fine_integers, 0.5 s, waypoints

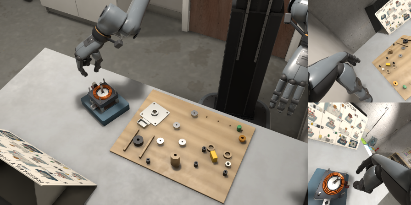R 393 -573 158, 1 -3 -100, 50 -87 3, 12, tips 17 27 124, 25 67 126, 6 44 77, -13 40 67. L 522 61 316, 0 0 -100, -93 36 0, 96, tips 17 13 122, 29 -106 123, 6 -107 125, -18 -107 121. Base. Camera 1204 -129 1038, -62 -16 -77, -22 98 -3
39313,-57273,15820,30070,8051,48,1205,1676,2678,12419,2530,6702,12594,560,4364,7692,-1312,4035,6654,52193,6109,31637,-17703,25947,-24,9600,1686,1264,12196,2906,-10601,12348,560,-10693,12458,-1799,-10703,12099,0,0,0

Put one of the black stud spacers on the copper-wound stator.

39313,-57268,15830,30070,8052,49,9600,1673,-1276,12249,2918,10635,12353,560,10487,12415,-1314,4035,6665,52186,6056,31659,-17713,25939,-36,9600,1685,1264,12196,2906,-10599,12348,560,-10691,12459,-1799,-10702,12099,32,0,-2
